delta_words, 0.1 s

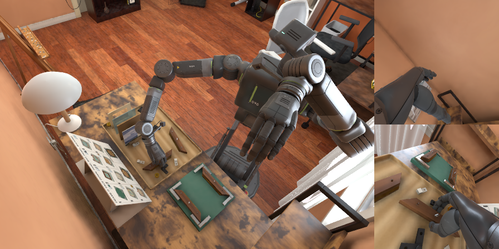R -56 1118 567, 0 100 -1, 64 0 -77, 30, tips 15 24 124, 24 69 126, 6 70 125, -10 40 66, -21 39 60. L 184 435 267, -33 81 -49, 46 59 67, 96, tips 15 12 123, 21 -106 124, 4 -106 125, -13 -107 122, -28 -104 102. Base. Camera 1145, 7 81 59, 100 -8 0

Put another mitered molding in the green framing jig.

R right 0 close 8t500504500i500494500m500497500r500500500l501500499 L right 0 B500500500
